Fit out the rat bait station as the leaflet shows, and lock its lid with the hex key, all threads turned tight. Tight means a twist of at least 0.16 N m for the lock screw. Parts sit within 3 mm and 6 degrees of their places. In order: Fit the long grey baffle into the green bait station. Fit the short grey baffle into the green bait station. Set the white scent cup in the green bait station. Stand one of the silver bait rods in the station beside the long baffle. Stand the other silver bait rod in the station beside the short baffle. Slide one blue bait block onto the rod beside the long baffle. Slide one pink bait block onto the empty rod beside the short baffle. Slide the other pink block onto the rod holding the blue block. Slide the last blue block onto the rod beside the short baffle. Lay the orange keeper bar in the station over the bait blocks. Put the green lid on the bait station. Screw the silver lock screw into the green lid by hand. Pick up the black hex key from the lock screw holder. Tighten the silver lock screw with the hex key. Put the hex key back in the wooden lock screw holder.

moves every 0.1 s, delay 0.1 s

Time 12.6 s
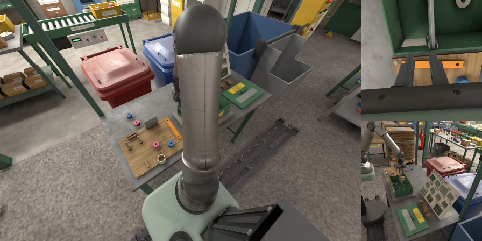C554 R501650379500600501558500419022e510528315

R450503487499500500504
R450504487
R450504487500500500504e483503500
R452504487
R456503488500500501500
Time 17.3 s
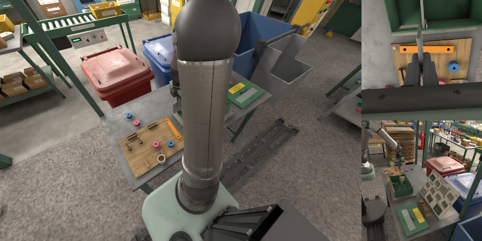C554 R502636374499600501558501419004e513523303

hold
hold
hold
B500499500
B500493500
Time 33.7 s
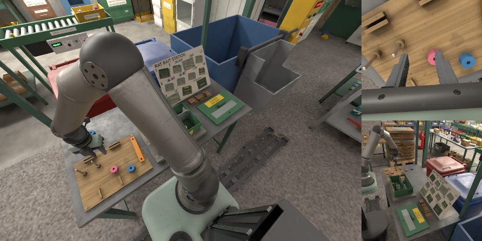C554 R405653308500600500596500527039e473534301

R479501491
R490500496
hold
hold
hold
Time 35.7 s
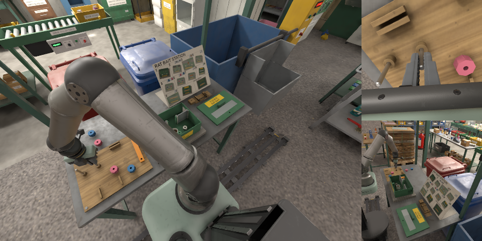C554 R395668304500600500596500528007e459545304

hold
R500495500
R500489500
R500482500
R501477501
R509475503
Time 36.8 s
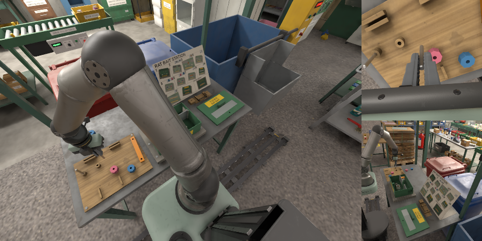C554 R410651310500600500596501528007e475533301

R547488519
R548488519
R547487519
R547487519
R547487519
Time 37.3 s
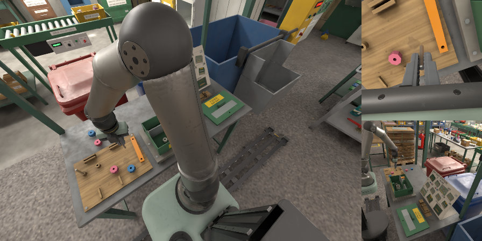C554 R437644321499600500596501528007e495523296

R547488519
R547489519
R547492519
R545502518
R542512517
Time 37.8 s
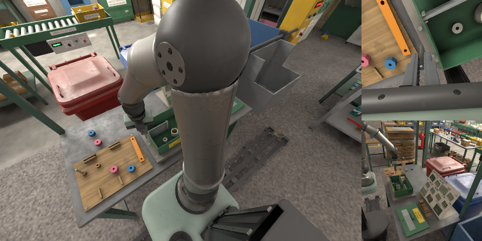C554 R463639332499600500596501528007e509519285

R537521515
R532527513
R524524510
R515515506
R507507502
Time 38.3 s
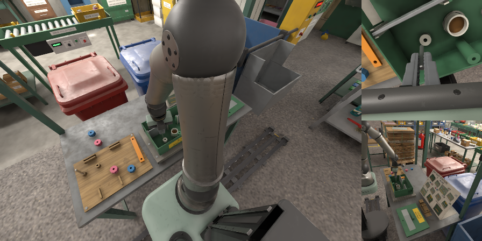C554 R480650338500600499596500528007e510520291

hold
hold
hold
R500503500
R500508500
R500511500
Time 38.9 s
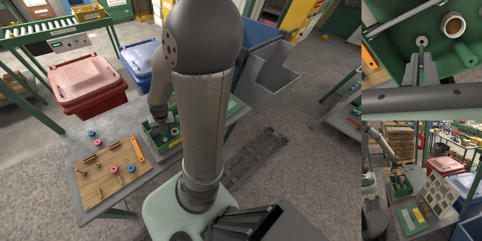C554 R481652339500600500596500528007e510520294

R500511500501500500500
R500509500
R500507500
R500508500e501503511
R500509500e500503512
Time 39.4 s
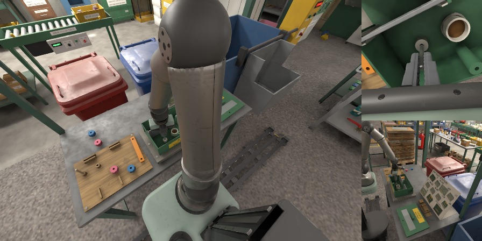C554 R481657339500600500596500528007e508522299

R500508500
R500506500
R500504500
hold
hold
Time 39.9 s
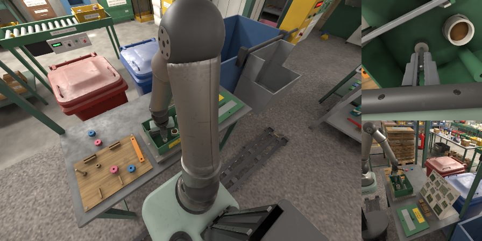C554 R481661339500600500596500528007e507523303

hold
R500500500500500500519
hold
hold
hold
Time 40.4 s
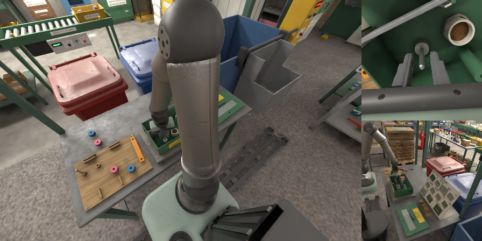C554 R481661339500600500596500528026e507523303

R500496500
R500490500
R496483498
R489478495
R479480491
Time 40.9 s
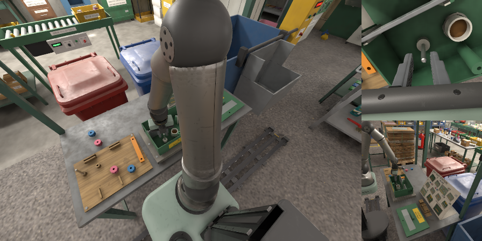C554 R479656338500600501596500528026e508522299

R467486485
R458493482
R454498480
R453500479
R453501478
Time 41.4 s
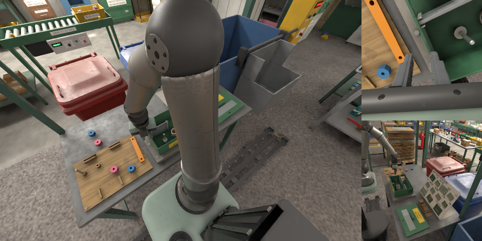C554 R459650329500600501596500528026e504521293

R452502479500500501503
R452502479
R453502478
R453502478
R452502479499500500503
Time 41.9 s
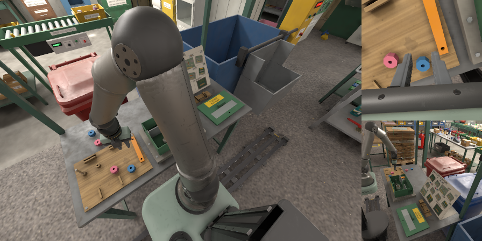C554 R433651317500600501596500527029e492525297

R452502479
R453502479
R453502479
R452502479e470517502
R452502479e470519501
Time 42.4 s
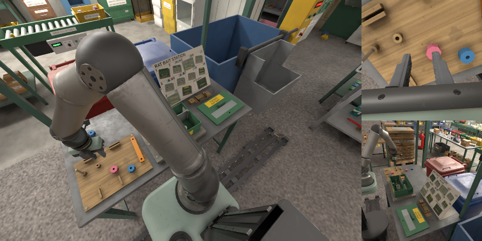C554 R407652305500600500596500527032e475532298

R454502480500500501504e471519497
R456501480e471519495
R463501483
R474501488
R486501494
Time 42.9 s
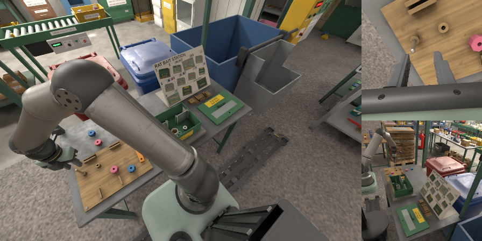C554 R384653295500600500596500527036e459542297

R495500498
R499500500
hold
hold
R500506501500500500496
R500513501500501500492
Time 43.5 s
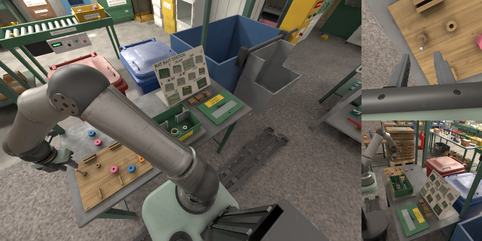C554 R381653294499600500596501527036e457544296

R500519501
R499521500500500500500
R500522500
R499519500
R500514500
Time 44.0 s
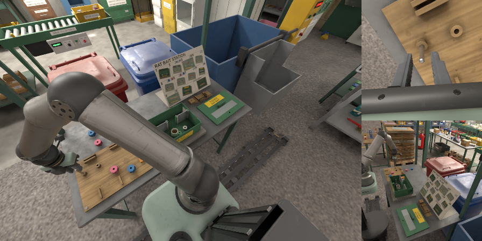C554 R381664294500600500596500527028e452549297

R500510500
hold
hold
R500500501500500500472
hold
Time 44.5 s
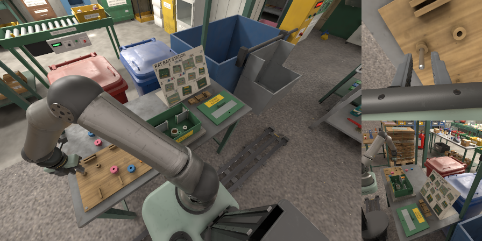C554 R381668294500600500596500527023e450551297

hold
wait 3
R500496500
R500490500
R500482500
R502476501
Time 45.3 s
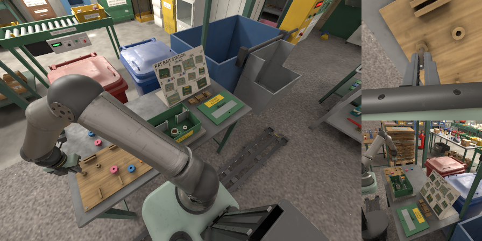C554 R381666294500600500596500527007e451550297

R509475504
R518477508
R530482515
R539486520e532478508
R545489523
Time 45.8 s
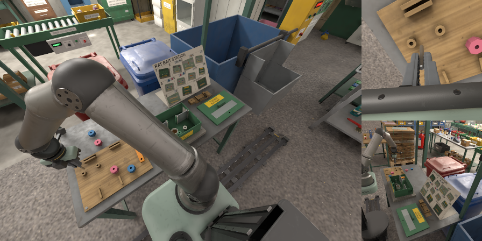C554 R389654298499600500596501527007e462540297

R546489523
R546489523
R546489523
R546490523
R547490523
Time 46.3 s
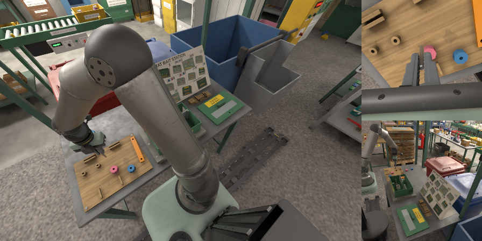C554 R414648311499600500596501527007e481529299

R546489524
R546489524
R546489523
R547489523
R547490523
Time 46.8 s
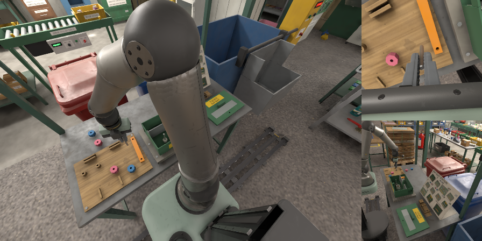C554 R440642324499600500596501527007e499522293

R546491524
R546494524
R547497524
R547501524
R547504523
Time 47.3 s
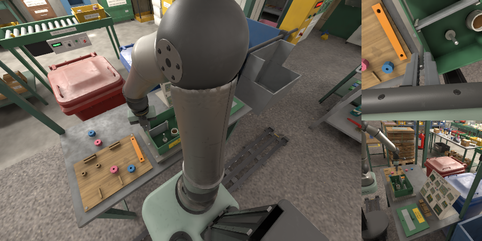C554 R465638337499600500596501527007e510519286

R546508523
R545512523
R544517523
R544518522
R542518521
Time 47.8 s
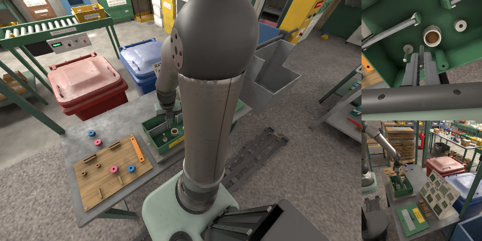C554 R491643350499600499596501527007e513519291

R539516519
R529512515
R519508510
R509504505
hold
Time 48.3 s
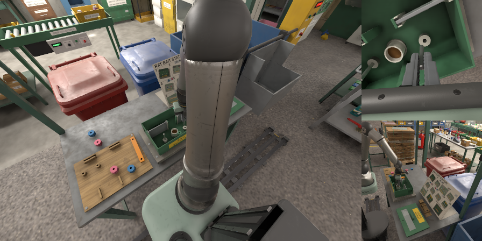C554 R509651359500600500596501527007e516522302

hold
hold
R500504499
R500508499
R500511500501500500500
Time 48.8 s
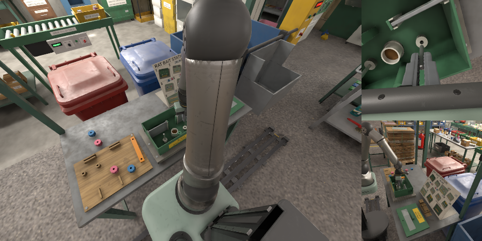C554 R509652359500600500596500527007e516523303

R500511499
R500509499e504503507
R500508500
R500508500
R499509500
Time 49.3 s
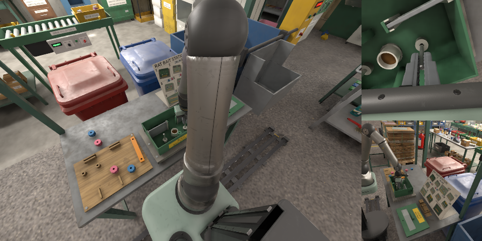C554 R509657359500600501596500527007e517524307

R500508500
R500506500
R500503499
hold
hold
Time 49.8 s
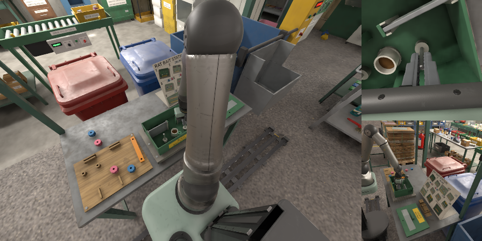C554 R509661359500600501596500527007e516526311

R500500500500500500519
hold
hold
R500500500
R500499500
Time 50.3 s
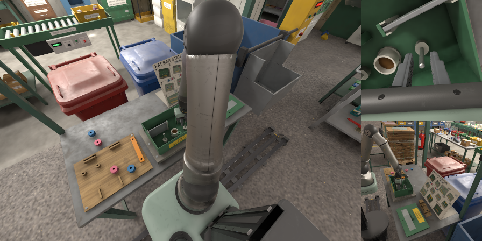C554 R509661359500600501596500527026e516525311

R500494500
R499488499
R493482495
R485479490
R474483482499500500500
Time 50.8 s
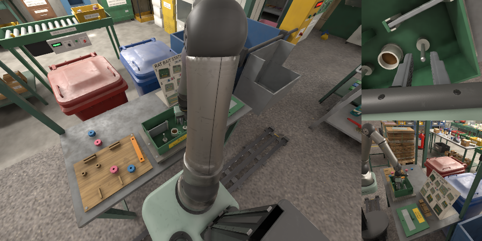C554 R508656358500600501596500527026e516523305

R466490476
R461496472
R460498470
R460499470
R460499470500501500500
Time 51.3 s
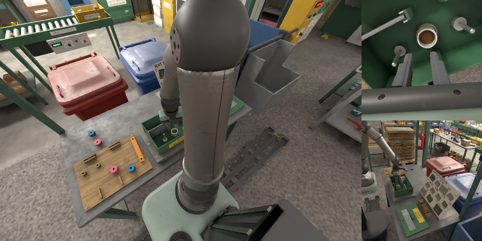C554 R490651345500600501596500527026e512520294

R461500468
R461500468
R462501468
R462502467
R464506467499500501500
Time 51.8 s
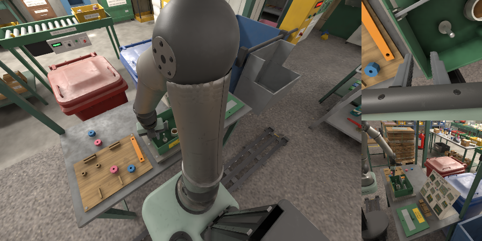C554 R468650327500600501597499526026e507519289

R465512468499501501505
R467519470
R468524471500500500514
R471525472
R474524473499500501507
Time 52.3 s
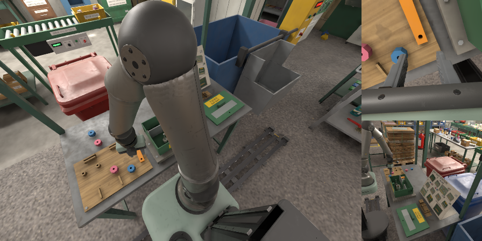C554 R449658310500600501597500525045e494523293

R481518479
R487512487
R494505494
hold
hold
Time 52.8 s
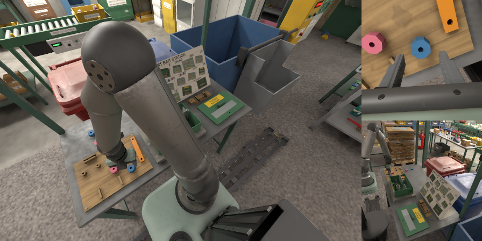C554 R440667300500600500597500525052e481528294

R500500500
hold
R500501500
R500505500
R499510500500501499500
R498515500
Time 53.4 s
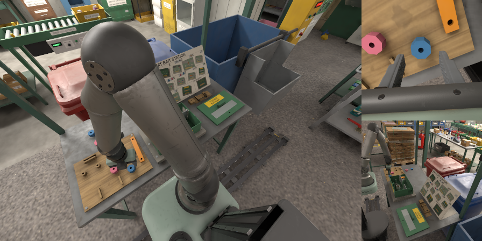C554 R440668300499600500597501525052e480528295

R498518500
R500518500501500500500
R500515500
R500511500
R500508501
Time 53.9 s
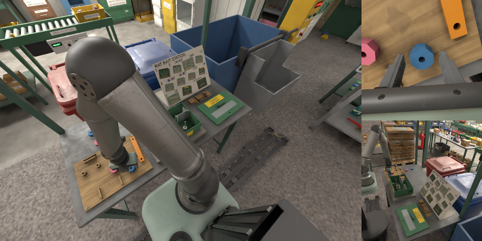C554 R440677300500600500597499524052e471533296

R500504500
hold
R500500500
R500500500500500500480
hold
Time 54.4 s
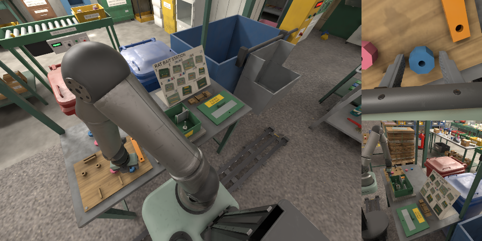C554 R440679300500600500597500524052e469535296

R500500500
hold
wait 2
R501495501500500500497
R503489503
R508481508
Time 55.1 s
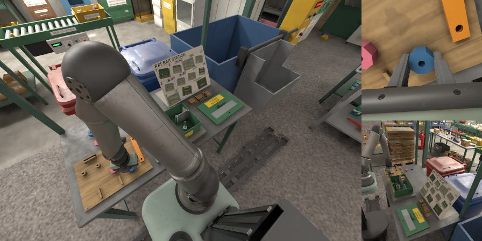C554 R440678300500600501597500524034e470534296

R514474515
R521469522
R525467526
R527466528
R528467529500501500500
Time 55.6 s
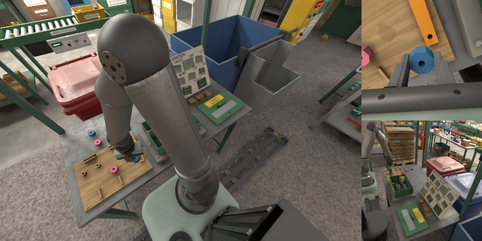C554 R448664310500600501597500524034e489525296

R528471530
R530477532
R532485535
R534491537500501499500
R534495536
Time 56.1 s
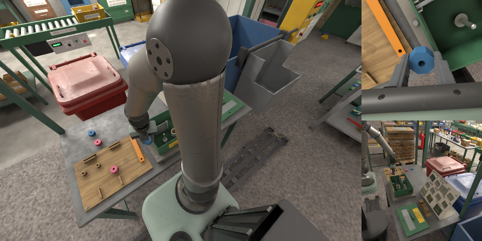C554 R465649327500600500597500523034e506520289

R531497533
R523499525
R516499516
R508499508
hold
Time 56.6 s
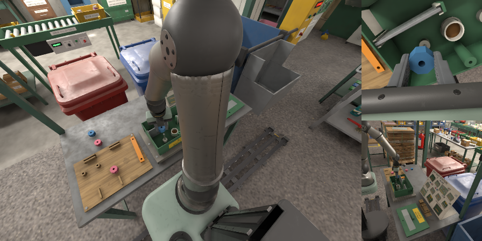C554 R479648343500600500597500523034e510520293

hold
hold
R500503496
R501506493
R502509490501500500500
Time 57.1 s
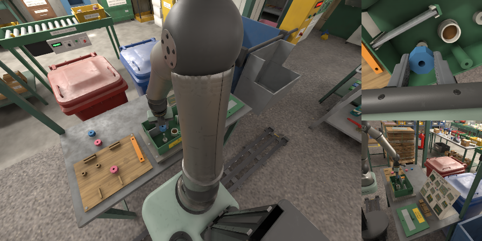C554 R480648343500600500597499523034e510520293

R502511490
R501510493
R501509497
R500512500
R500516500
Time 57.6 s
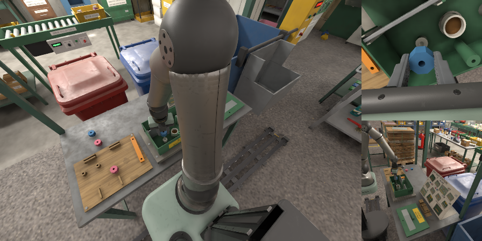C554 R481653339500600501597499523034e509521295

R500520500e496507522
R500523500e494509525
R500523500e491510523
R500520500e489509519
R501514500
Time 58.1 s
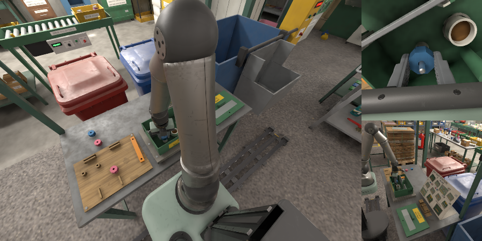C554 R481665339501600501597499523034e505525306

R500508500
R500503500
hold
hold
R500502500500500501515
hold
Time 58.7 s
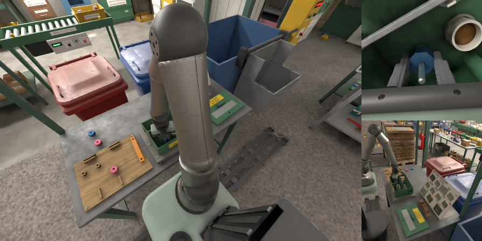C554 R481669339501600501597499523034e502527310

hold
hold
R500496500
R500490501
R500480500
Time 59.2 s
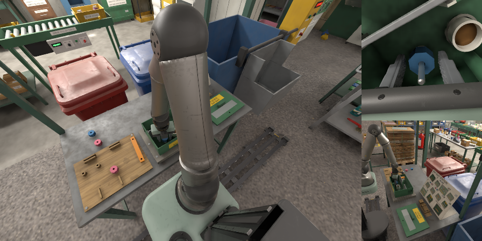C554 R481669339500600501597500523050e503527310

R499470500
R495467497
R487470492500501500500
R477478485500503500500
R466488478500504500500
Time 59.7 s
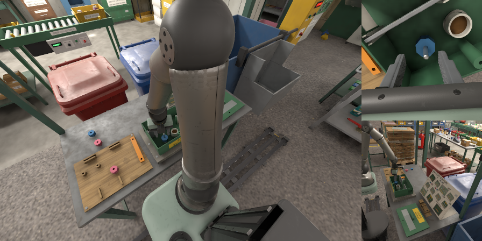C554 R478654337500600501598500522050e509521295

R459496474500504500500
R457501473499504500500
R457505473499504500500
R457509473500504500500
R457513473500504501500
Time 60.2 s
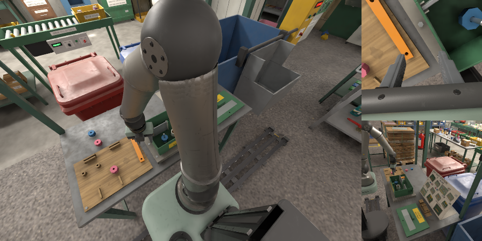C554 R457651324500600501599500514050e502521292

R458516473499505501500
R459518474499505501500
R458519474500504501500
R460518475500504501503
R462517476500504501500
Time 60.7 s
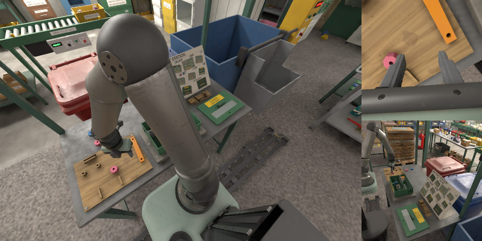C554 R434660309500600501600500506050e484527297

R468514480500503500500
R477510485500502500500
R487506492
hold
hold
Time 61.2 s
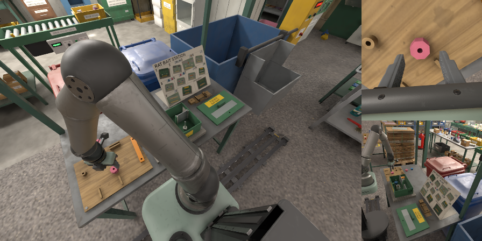C554 R419667299500600501600500501053e470534295

hold
hold
R500505500
R500510499499501500500
R499515499
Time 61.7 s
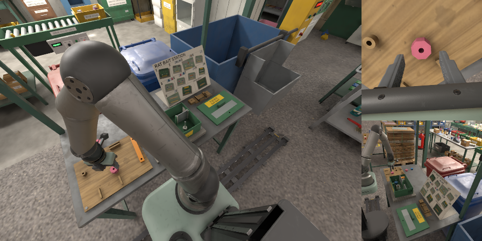C554 R418668299499600501600501501053e469534295

R499517500
R499517500
R500516501
R500512501
R500507500
